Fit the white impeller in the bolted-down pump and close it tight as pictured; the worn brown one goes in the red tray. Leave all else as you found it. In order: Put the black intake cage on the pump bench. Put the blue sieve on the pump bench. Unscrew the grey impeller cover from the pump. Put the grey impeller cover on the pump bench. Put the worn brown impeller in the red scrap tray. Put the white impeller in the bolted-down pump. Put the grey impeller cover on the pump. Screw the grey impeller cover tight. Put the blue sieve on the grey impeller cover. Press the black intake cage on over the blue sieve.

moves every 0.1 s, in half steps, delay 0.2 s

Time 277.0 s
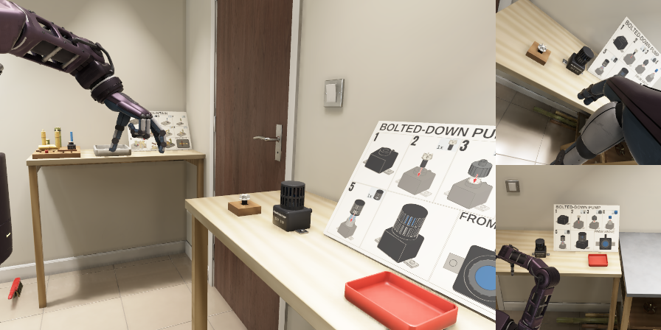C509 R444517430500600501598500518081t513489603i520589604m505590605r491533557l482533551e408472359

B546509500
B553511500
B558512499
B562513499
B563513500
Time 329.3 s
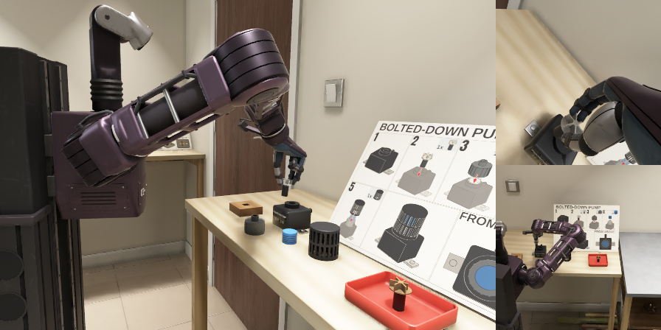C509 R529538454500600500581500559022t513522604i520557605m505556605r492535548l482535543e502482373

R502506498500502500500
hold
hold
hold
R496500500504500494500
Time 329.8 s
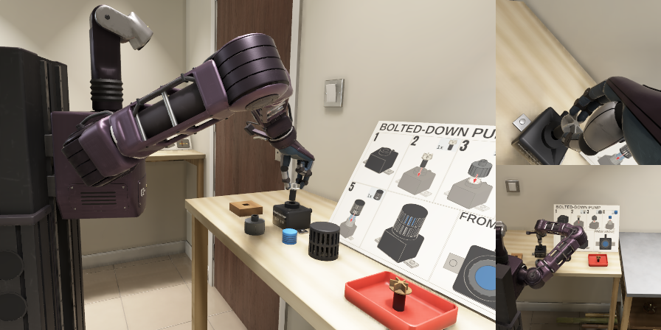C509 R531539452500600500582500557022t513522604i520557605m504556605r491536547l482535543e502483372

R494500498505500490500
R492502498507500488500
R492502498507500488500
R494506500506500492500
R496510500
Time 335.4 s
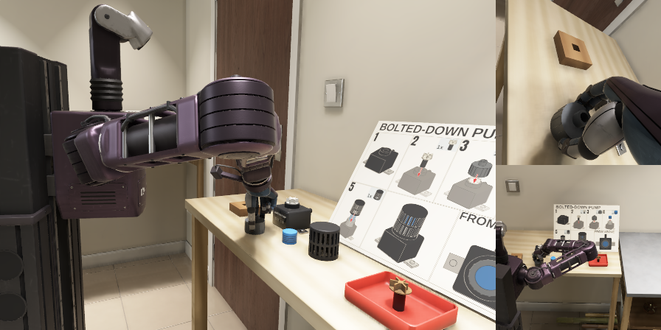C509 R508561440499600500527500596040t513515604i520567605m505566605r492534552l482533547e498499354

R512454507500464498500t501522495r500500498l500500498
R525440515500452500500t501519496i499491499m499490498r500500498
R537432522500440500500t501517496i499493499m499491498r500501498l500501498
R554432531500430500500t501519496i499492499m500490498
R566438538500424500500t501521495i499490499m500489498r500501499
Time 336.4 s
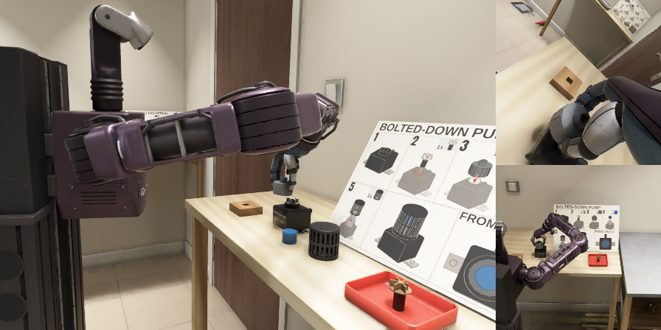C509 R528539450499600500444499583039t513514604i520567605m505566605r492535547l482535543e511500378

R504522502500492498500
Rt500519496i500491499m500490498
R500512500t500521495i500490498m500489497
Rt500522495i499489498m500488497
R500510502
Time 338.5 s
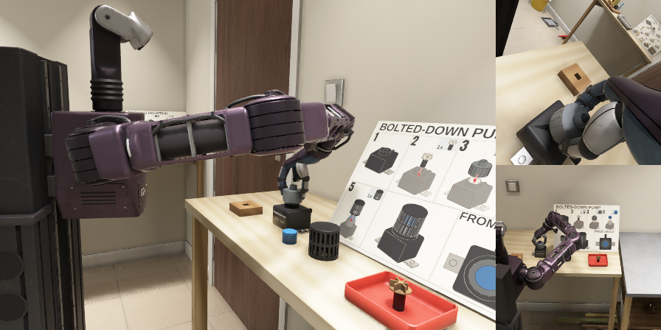C509 R531545451500600500433500574040t512514604i520567605m505566605r491536547l482535543e512502382

R498508502
R498508502
R498508502
R498508502
hold
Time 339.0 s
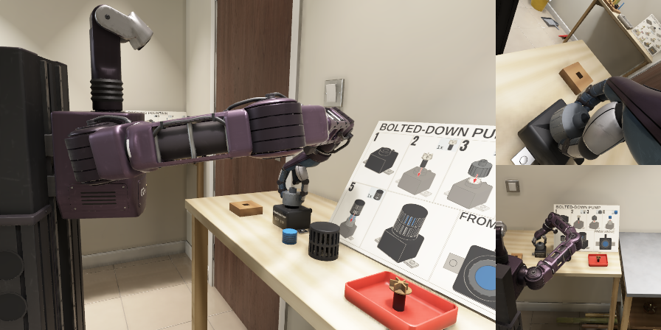C509 R531547451500600500433500575040t512514604i520567605m505566605r491536547l482535543e512503382

Rt501518496i499492499m500490497
Rt501521495i499491499m500489497
Rt502523495i499490499
Rm500489497
R498502502500522500500t502524494m500488497
R498502500500562500500i499490499e483482449
R498502500498596498500
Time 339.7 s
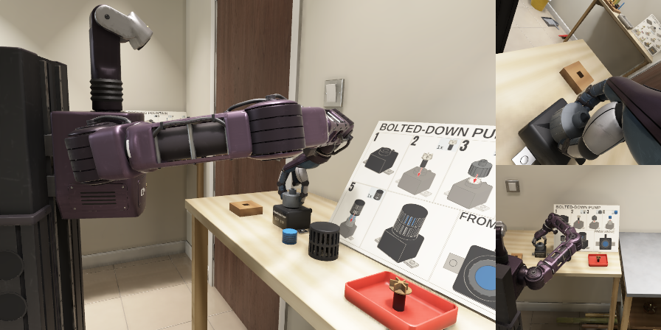C509 R531547452500600500434500575039t513514604i520566605m505565605r491536547l482535543e512503381

R496504500500608500500e464444438
R496504500500606500500
R496502502500600500500
R496502502500592500500e459396516
R496502502502582500500
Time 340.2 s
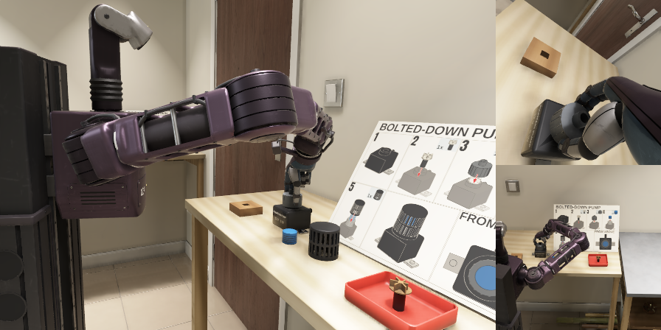C509 R531547451500600499508501600039t512514604i520566605m506565605r491536547l482535543e504488369

R496502502500576500500e463406554
R496504502498574500500e482452539
R496504502498586500500e509504521
R498504502500600498500e525526525
R498502504500608498500t506524494
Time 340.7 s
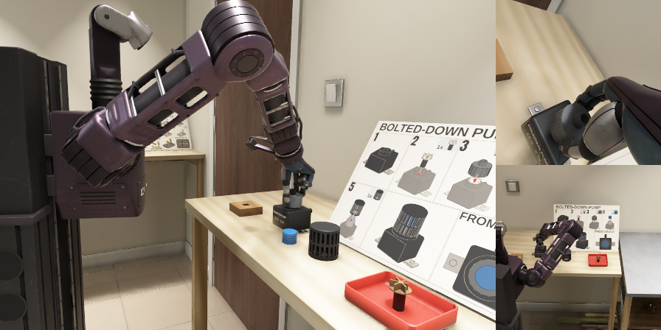C509 R530547451499600499569501572039t510514604i520566605m505565605r491536547l482535543e498473378

R498502504498610498500
R498504506498612500500e500474606
R498504506498610500500
R498504506498610498500e483476615
R500504506498610498500e471476620
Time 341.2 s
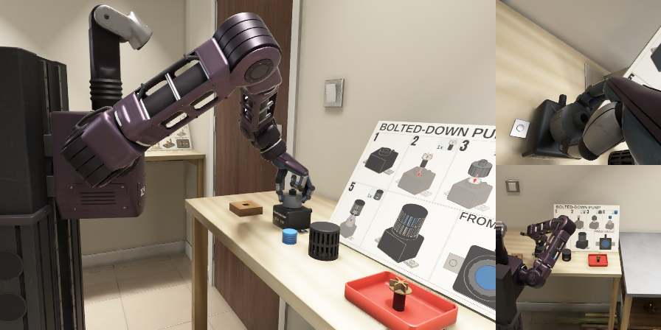C509 R530548451499600500599501489039t512514604i520566605m505565605r491536547l482535543e500471397

R500502506498610498500e474492610
R500502506500602500500t503518496i499492499m500491498e479506591
R502502506500568500500t501506499i500497499m500496499
Rt500499500i500501500m500501500
R500502504t501496500i500503500m500502500
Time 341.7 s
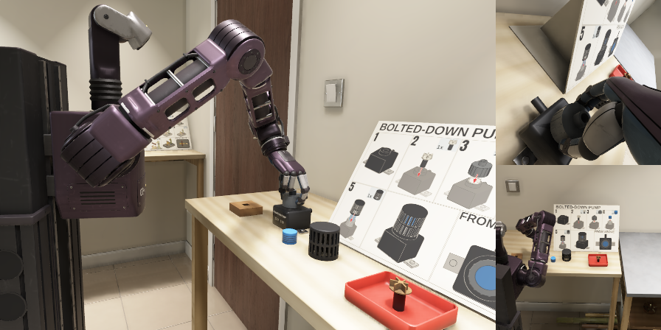C509 R530548451500600500554500416040t511514604i520566605m505566605r491536547l482535543e494469419

R500502502500496500500t502495500i500505500m500504500
R498502502500486500500t502492500i500506500m500506500r500499503l500499503
R498500502500472500500t501495500i500503500m500506500e509500475
R498498500500438500500t501498500m500502500r500498506l501498505
R500498498500406500500i500499500m500499500l500500503e498476438
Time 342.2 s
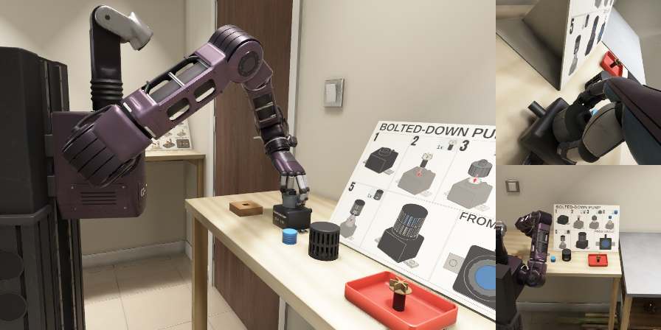C509 R530548452500600500554500416053t512507604i520573605m505572605r491535548l481535544e495469418

R498498500500386500500r500500503l500500502e505484414
R498498502500382502500r500500502l500500501e527518382
R500500502500384502500
R502500500502384500500r500500502l501500501
R498500500502382500500
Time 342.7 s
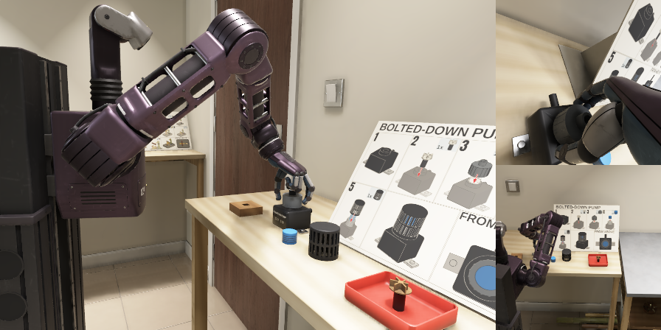C509 R530548452499600499599501485054t513506604i520572605m505572605r491534554l481534548e499470395

R498498500502384500500e500532402
R498500500502394500500l500499501
R500498502502406500500
R500498502502414500500e513554453
R502498502502418500500
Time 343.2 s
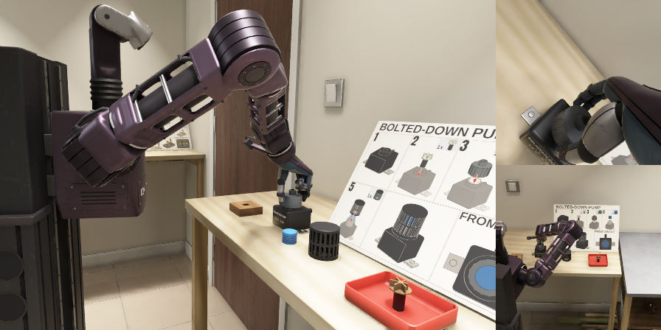C509 R530548452500600499569501572053t513506604i520572605m505572605r491534555l482533549e500477375

R502500500502416502500
R500500500500410502500
R498500502500396500500
R498500502500386500500e535568544
R498500502502382500500
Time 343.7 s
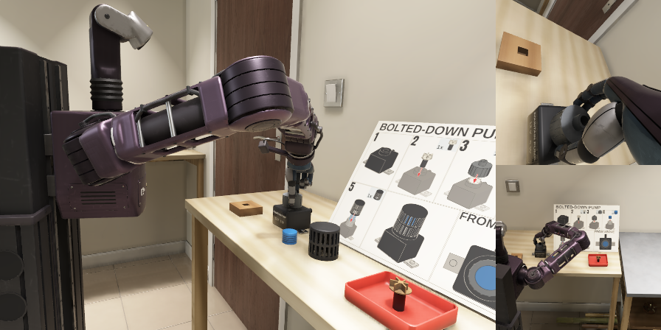C509 R531548452499600499502501600053t513506604i520572605m505572605r491534555l482533550e507497370

R498498502502402500500e526524571
R496498502500444500500
R496500500498480498500
R498500500
hold
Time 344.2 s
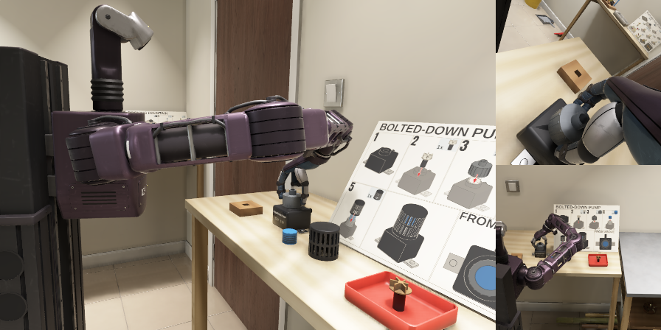C509 R531548452499600500434499575053t513506604i520572605m505572605r491534555l482533550e512504382

Rt500506500i500495500m500495500
Rt500513500i500488500m500488500
R498500502500504500500t500513500i500488500m500488500
R498500502500538500500t500499500i500488500m500488500
R498500500498578500500t500504499i499498499m500499499e479472443
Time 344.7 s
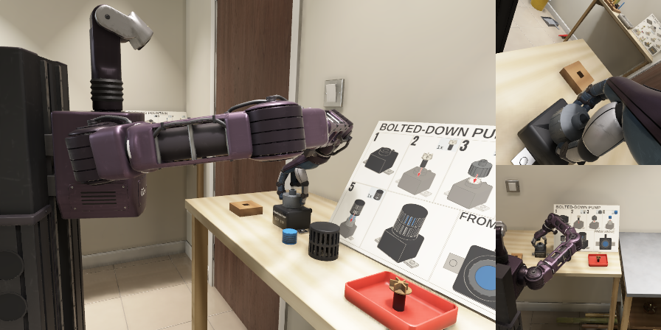C509 R531548452500600500433500575041t513512604i520566606m505565605r491534555l482533550e512504382

R498500498500602498500t501516497i499495498m500497498r500500498l501500499
R500500498500608498500t503527495i498492498m500494497l501500498e463436444
R498500502502604500500t504526495i499489498m500491497r500500497
R498498504502598500500t504525495i498486498m500488497l501500498
R498498504502588500500r500500498l501500498e459392526
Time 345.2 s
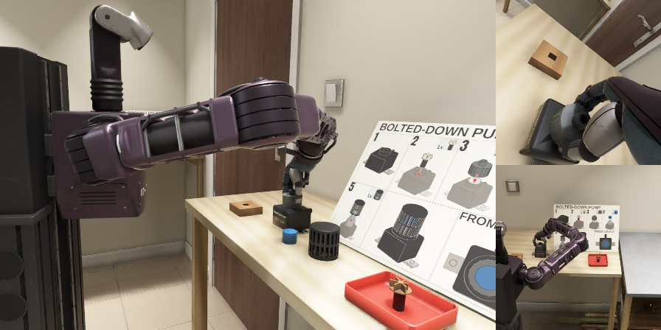C509 R531548451500600499497501600039t512513604i520565605m505564605r491534554l482533548e505492370

R496498504500580500500t504526494r500500498e459392548
R496500502500574500500i499488497m499490497r500500498l500500498e473430544
R496500502498580498500e497484524
R498500502498594498500t506526494r500500498l500500498e515510525
R500498504500590498500
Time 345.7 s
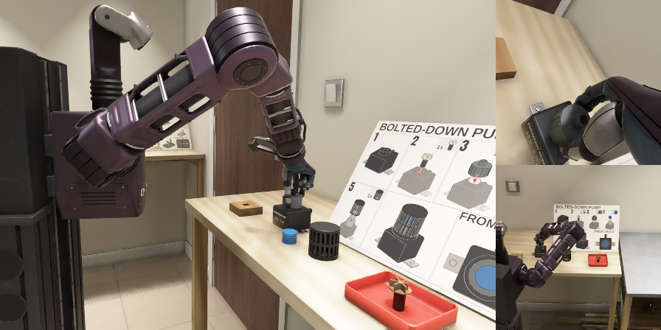C509 R531548451499600500564501577039t510512604i520564605m505563605r492534551l482533546e498474377

R498498504500568498500
R498498504500546498500t506526494r500501498l500501499
R498498504500538498500
R498498506500536498500
R498498506498536498500
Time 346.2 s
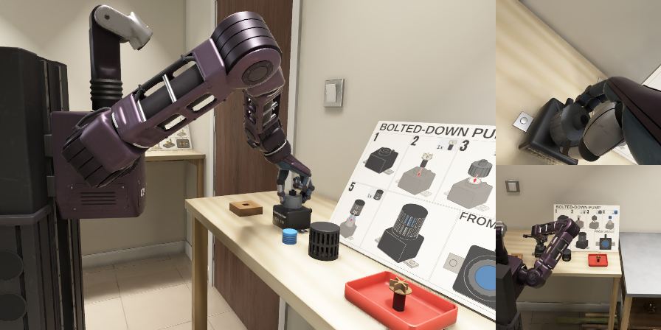C509 R531548451499600500596501527039t511512604i520564605m505563605r492534548l482533544e500473385

R498500506498552500500e497484554
R500500506500578500500e491476581
R500500506500600498500t507526494i498487498r500501499l500501499
R498500504498608498500e480482609
R500500504498610500500e472484612
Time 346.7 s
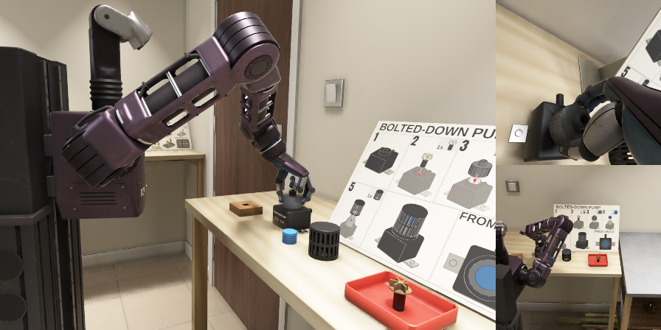C509 R531548451499600501598501479039t511512604i520564605m504563605r492534548l482534543e499470400

R500498506498608500500e476498602
R500498506498586498500t503513498i499493499m500495499e484508575
R500500506498546498500t499500500i500499500m500499500
R502500504500514500500t500497500i500502500m500502500
R500500504500500500500t501496500i500504500m500503500
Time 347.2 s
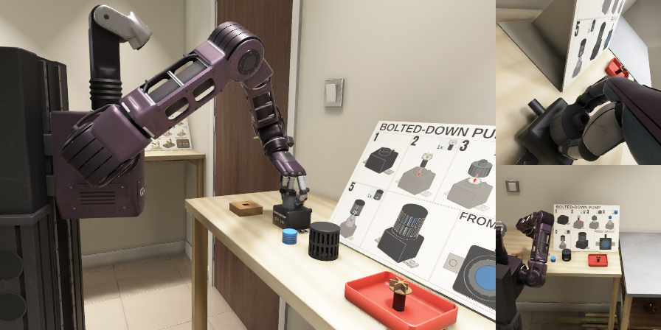C509 R530548451500600500550500414040t511512604i519565606m504564605r492535547l482535542e495469420

R500500504500490500500t502493500i500507500m501507500r500500501l500500501
R498500502498480500500t502495500m501508500r500499503l500499503e505500486
R498498500500456500500t501498500m501505500l501498505
R498498500500422502500t501501500r500499506l500499503
R498498502500394502500m500499500
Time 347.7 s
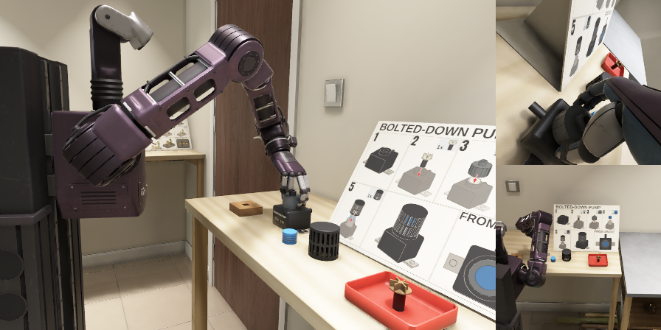C509 R531548452500600500556500417054t512505604i519572606m505572605r492534549l482534544e495469417

R496500502500384500500l500500501e522508391
R498500502502380500500r500500502e532532370
R500500500502382500500l500500501
R500498500502384500500r500500501l500500501
R496500502500382500500l500500501e500532398
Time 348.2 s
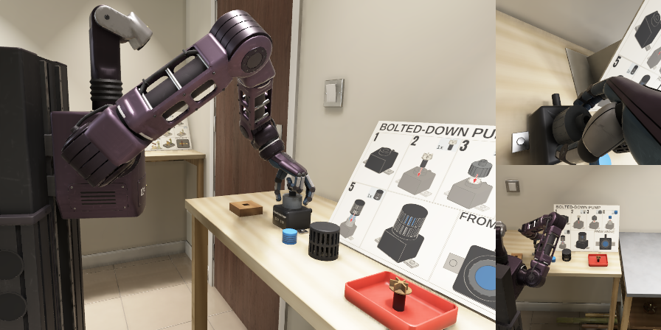C509 R531548452500600500600500495053t513506604i519572606m505572605r492534555l482533547e500471392

R496500502500390502500l501500502
R498500500500402502500
R500498502502412500500
R502498502502416500500
R502498502502418502500
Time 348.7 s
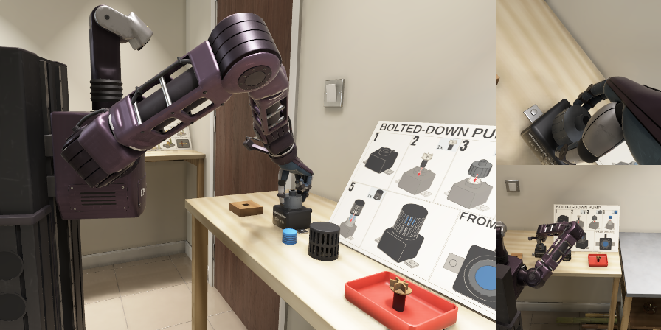C509 R530548452500600498564501577053t513506604i519572606m505572605r492534555l482533550e500479373

R500500502502418502500
R498502502500406500500
R498502502500394500500
R498500502500384500500e535564552
R498500502502384500500e532538574
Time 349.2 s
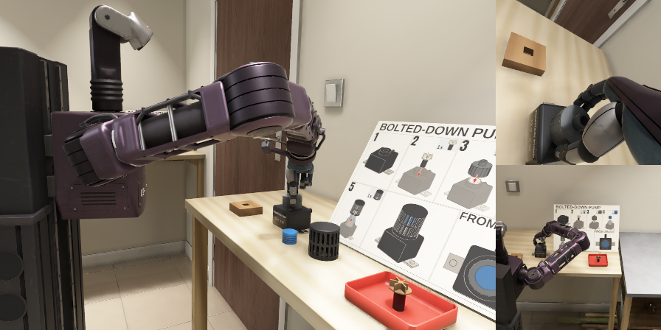C509 R531548452500600499494501600053t513506604i519572606m505572605r492534555l482533550e508499371

R496498502502416500500
R496498502500462500500
hold
hold
hold
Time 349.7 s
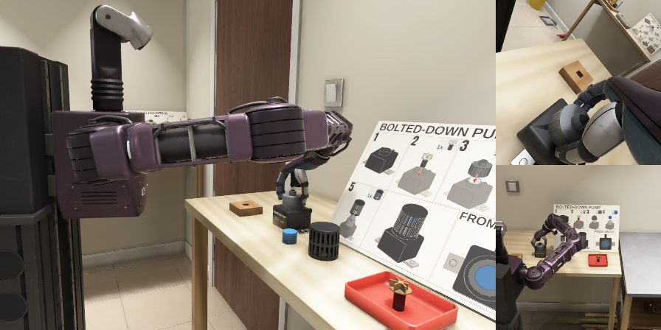C509 R530548452500600500433499575053t513506604i519572606m505572605r492534555l482533550e512504381

Rt500510500i501492500m500490500
R498500502498506500500t500513500i501489500m500488500
R498500502498540500500t500512500i500489500m500488500e488482469
R498500502500576498500t501500500i500496500m500498500
R498500500500598498500t502515498i499494499m500494498r500500499l500500499
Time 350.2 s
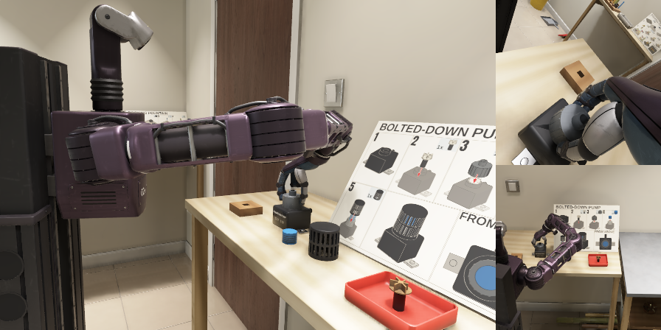C509 R531548452500600499436500577042t512511605i521566606m505565606r492534555l482533550e511503380

R498500500500602500500t503530492i498487497m500487495r500500498l500500498e467444450
R498500502500600500500t505540486i498482495m500482492r500500497
R498500502502596498500m500482493l500500498
R498500502502588498500t506540486i497480495m500480493r500500498l500500498e461396522
R496498502502578500500t506540485r500500498e464404540
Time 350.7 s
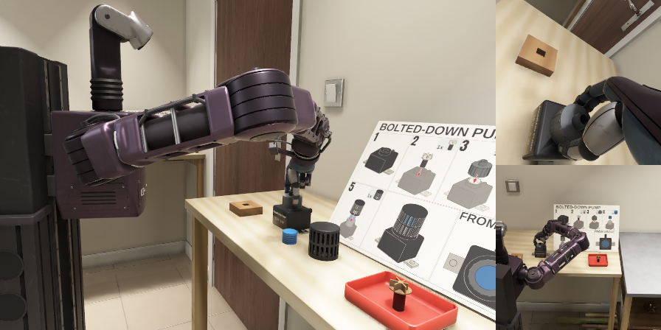C509 R531548452500600499513501599039t511512604i521564605m505563605r492534553l482533548e504488370

R496500502500574500500r500500498l501501498e480442535
R496500504498582500500e503492520
R498500504498596498500t508539485m499479492r500500498l500501498
R498500504500602498500
R498500504500604496500
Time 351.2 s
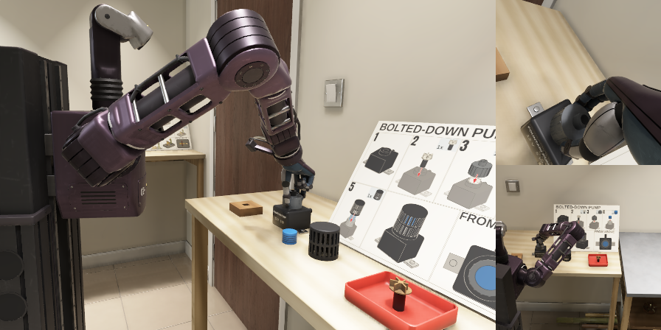C509 R531548451499600499575502567038t509513604i520564605m506564606r492534550l483534545e500476377

R498500506500604498500t509539485r500501499l500501499e503480590
R500500506498602498500e496476600
R500500504498586498500
R498498506498566498500r499501499e494490566
R500500506498554500500e488486561
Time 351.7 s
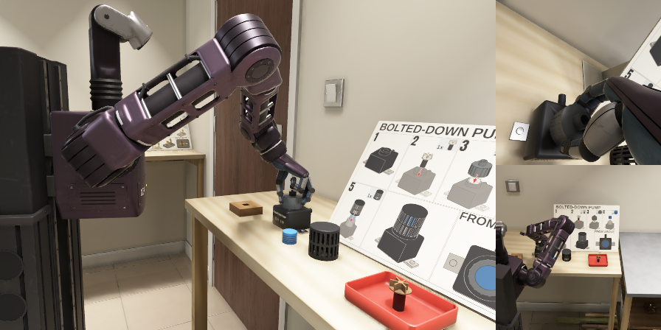C509 R531549451499600500599501485038t511513604i520564605m505563605r492534548l482535543e500471397

R500500506498552500500e486486561
R500500506498552498500e487490557
R500500504500552498500t511540485r500501499e483492555
R500498504500552498500
R500498504500552500500
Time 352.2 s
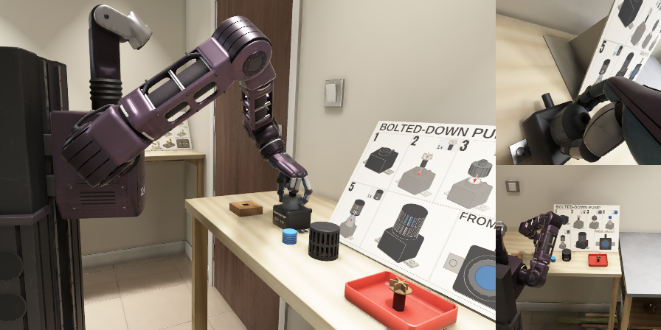C509 R531549451500600500582500442038t508513604i520564605m506563605r491535548l482536543e497468411

R500500504498552500500t514540485e496508542
R498500504498550500500e487502549
R498498504500536500500t520540485
Rt522539485m497477491
Rt524539485i496481495
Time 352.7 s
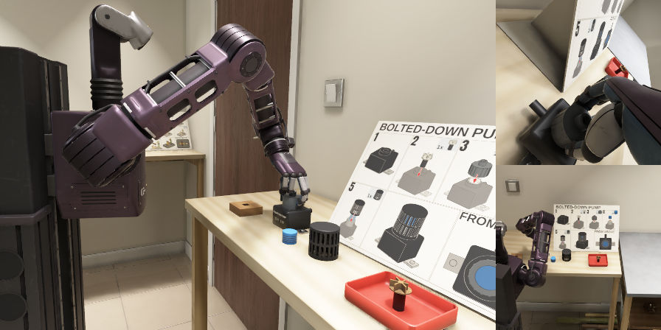C509 R531549451500600500552499414036t502515603i521562605m508564606r491536547l482536543e495469420

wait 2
Rt516523496i497489498m498487496
R498498502498502500500t502502500i500499500m500499500
Rt500498500i500502500m501502500
Rt501496500i500504500m501504500
Rt504491500i499509500m500508500r500500501l500500501
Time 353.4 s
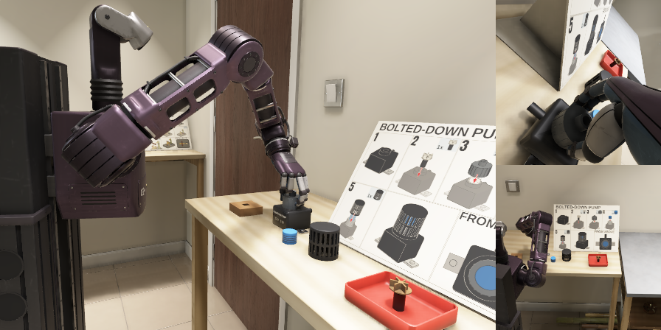C509 R531549451501600500550499413038t500513603i522563606m506565606r491536547l482536543e495469420

Rt509485500i499515499m499514499r500500503l500499503
R498490502t508491501i499509500m499508500r500499503l501498505e492492502
R496476500500498502500t508502501i499500499m499499499r500498507l501498506e488484499
R496464496500484500500t505515501i499491500m499491499r500498505l500499503e489476479
R495462488500466500500t503505501i499496500m499496500r500499504l500499502
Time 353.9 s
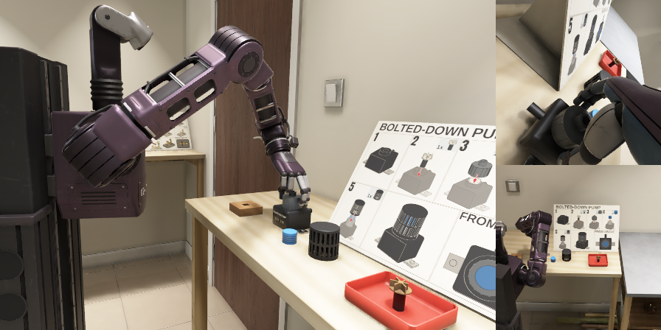C509 R531547452500600499549499413064t509500604i521577605m506577606r492535550l482534547e494468420

R494472474500446500500t501502500i500498500m500499500
R494486460500432500500t501515498i499491499m500492499r500501499l500500499
R491500454500426500500t500501500i500499500m500498500r500500501l500500501
R489508455500424502500t500510499i500495500m500494500r500500499l500500499e502496390
R489512455500424502500t499493501i500504501m500503501r500500501l500500501e507514379
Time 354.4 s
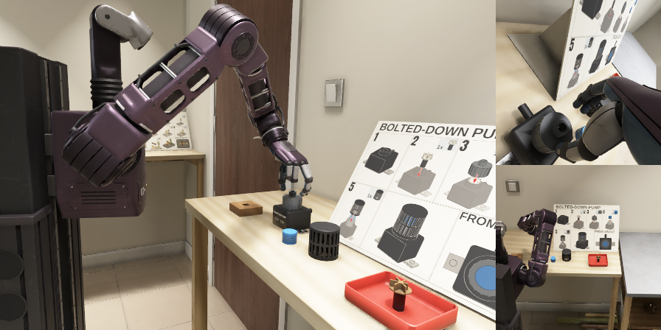C509 R530541446500600499579499438038t513516604i520566605m505567605r492534554l482533549e491461404

R489514457500422500500t500494500e510532369
R489518457500422500500t500493500i500503500m500503500e516558359
R490520459500424500500e513584353
R494522460502426500500e504600358
R494524462500426500500e489598374
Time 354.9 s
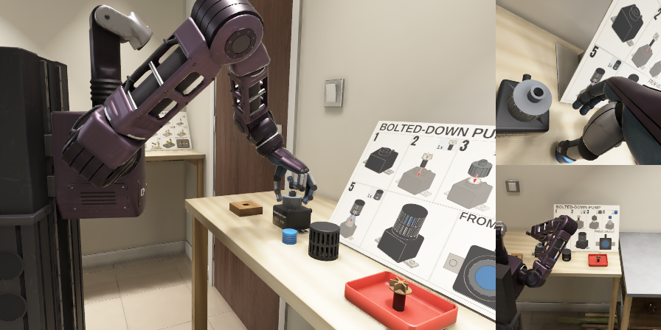C509 R528545434500600499600500501046t513510604i520569606m505569605r492534555l482533550e495472371

R494526468500430500500e478578401
R495526478500442500500e480564431
R495516488500464500500e488542461
R498506496
hold
